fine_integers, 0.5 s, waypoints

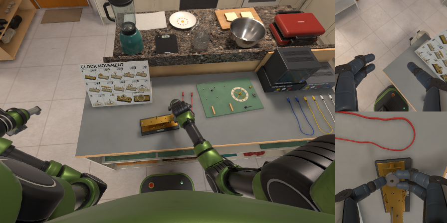R 516 -84 89, 3 -1 -100, -99 -12 -3, 15, tips 0 -16 129, 12 16 130, -12 15 130. L 389 536 414, 39 38 -84, 70 -71 0, 67, tips 0 43 145, 12 -41 147, -12 -41 147. Base. Camera 96 -2 1002, 44 -3 -90, -7 -100 0
51580,-8428,8878,-23412,20787,-416,1484,0,-1639,12922,1151,1605,12972,-1152,1505,13013,38881,53616,41420,-26109,-10749,-7729,6676,0,4264,14510,1151,-4137,14652,-1151,-4107,14667,0,0,0

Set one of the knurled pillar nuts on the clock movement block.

51571,-8233,8510,-23685,20675,-130,20,0,-1057,12640,1152,1255,12799,-1151,998,12800,38883,53494,41521,-26099,-10742,-7739,6646,0,4335,14508,1152,-4105,14649,-1152,-4129,14649,2,18,1
